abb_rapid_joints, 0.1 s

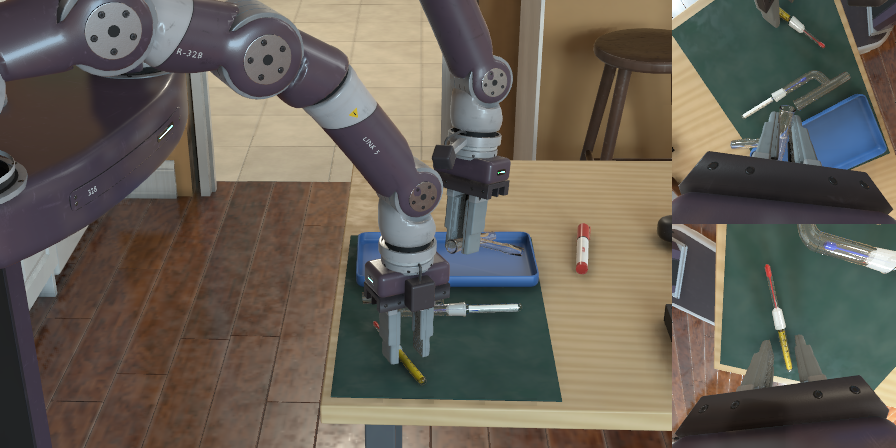R joints -44 77 20 47 0 37 94, 416 156 759, -1 -1 -100, 76 65 -1, 32. L joints 24 57 23 76 18 32 24, 450 326 828, -4 -20 -98, -91 42 -5, 17. Torso joints 778. Base. Camera 719 -1001 1534, -29 85 -45, 95 31 -3
T_ROB_R: MoveAbsJ [-44.1,77.4,19.8,46.7,-0.2,36.7,93.8], vmax, fine, tool0;
T_ROB_R: g_MoveTo 31.8;
T_ROB_L: MoveAbsJ [24.4,56.7,23.4,76.2,18.2,31.9,24.4], vmax, fine, tool0;
T_ROB_L: g_MoveTo 16.8;
Set_torso [778.3];
Set_base [0.0,0.0,0.0];

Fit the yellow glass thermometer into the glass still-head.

T_ROB_R: MoveAbsJ [-44.1,78.5,19.5,45.9,-0.2,36.6,93.7], vmax, fine, tool0;
T_ROB_L: g_MoveTo 0.0;
Set_base [0.1,-0.2,0.0];
